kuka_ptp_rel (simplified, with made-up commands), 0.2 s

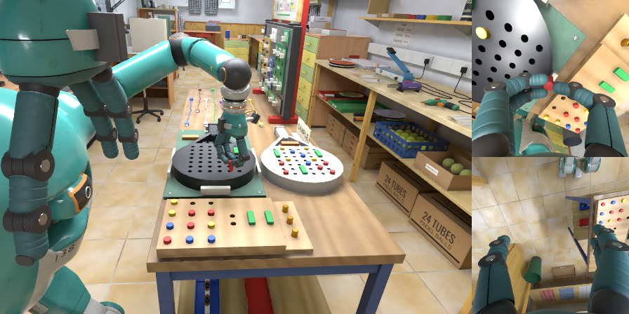R joints 22 139 41 98 -36 105 133, 353 -262 309, 0 0 -100, 0 100 0, 126, tips 0 -75 146, 12 74 147, -12 74 147. L joints 133 80 -94 114 -69 84 7, 460 217 82, -1 0 -100, 61 -80 0, 6, tips 0 12 129, 12 -11 130, -12 -11 131. Torso joints 382. Base. Camera 485 -477 445, -2 90 -44, 100 4 4

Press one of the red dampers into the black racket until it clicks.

L: PTP_REL {A1 -2.11, A2 2.37, A3 -0.15, A4 -3.05, A5 -1.27, A6 0.39, A7 -5.58}
L: GRIP(0.0)
